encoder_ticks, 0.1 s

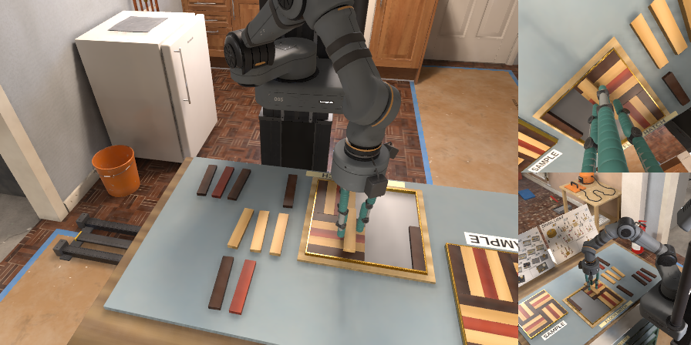R joints 36 -78 44 90 -15 54 29, 498 179 67, 0 -1 -100, -2 -100 1, 35. Torso joints 821. Base. Camera 1062 117 667, -75 -17 -64, -19 98 -4
2463,1162,2551,3072,1881,2662,2375,35,821,0,0,2048

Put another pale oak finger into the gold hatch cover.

2384,1193,2580,3011,1875,2695,2413,26,821,0,0,2048
